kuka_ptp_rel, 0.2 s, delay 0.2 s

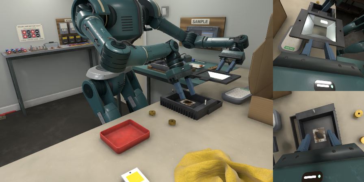R joints 66 27 -90 113 -144 94 99, 452 -79 57, 49 -12 -86, -24 -97 0, 58. L joints 49 35 -38 61 -76 95 -89, 520 195 101, -18 -80 -58, -97 23 -1, 39. Torso joints 395. Base. Camera 727 -794 375, -56 74 -37, 80 59 -3

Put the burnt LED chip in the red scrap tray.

R: PTP_REL {A1 -0.14, A2 -0.26, A3 -0.28, A4 -0.48, A5 -0.22, A6 -0.34, A7 0.12}
L: PTP_REL {A1 -0.02, A2 -0.04, A3 -0.02, A4 -0.11, A5 -0.03, A6 -0.02, A7 -0.11}
L: GRIP(0.0)
